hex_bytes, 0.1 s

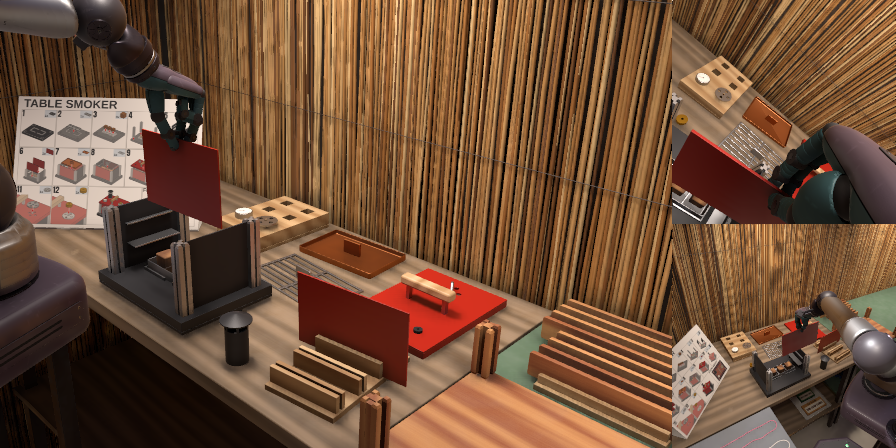R -247 335 1134, 7 100 0, 68 -5 74, 0, tips 15 38 124, 24 51 126, 6 51 125, -10 43 56, -22 41 51. Base. Camera 654, 1 39 92, 100 -2 0

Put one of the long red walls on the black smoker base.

8D27A7811800800800FFF800800800800800800800800800800800800800800800800800800
